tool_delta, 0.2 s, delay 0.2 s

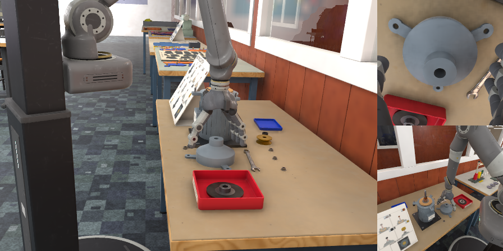R 108 416 1144, 0 100 0, 93 0 37, 152, tips 0 -89 176, 30 87 178, 0 87 178, -30 87 178. Base. Camera 488, 1 31 95, 100 -4 0

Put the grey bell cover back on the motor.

R497501535500500500499t500500499i500500500m500500500r500500500 B500500500
